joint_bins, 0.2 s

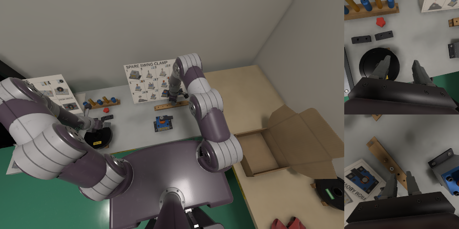R joints -7 68 2 85 0 24 -56, 511 -133 89, 0 0 -100, -89 45 0, 27. L joints 35 25 43 103 99 19 27, 395 335 172, 36 -14 -92, -35 -94 1, 60. Torso joints 904. Base. Camera 6 -12 900, 45 -9 -89, -20 -98 0

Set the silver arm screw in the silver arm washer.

134 141 125 110 130 138 69 74 128 128 128 128 128 128 128 164 128 128 128 128
